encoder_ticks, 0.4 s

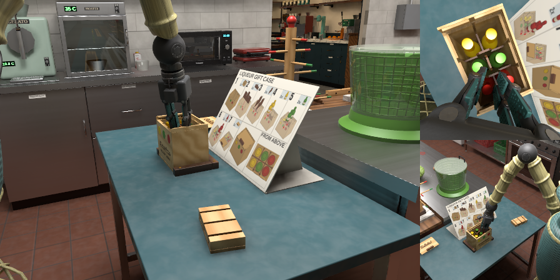R joints 149 3 0 128 16 -9 -38, 622 -217 137, 22 7 -97, 35 -94 1, 26. Torso joints 643. Base. Camera -127 -859 417, 77 55 -32, 57 -82 -2
3746,2078,2047,3510,2233,1950,1617,26,643,0,0,2048

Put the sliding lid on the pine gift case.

3773,2039,2048,3459,2231,1853,1623,32,643,0,0,2048
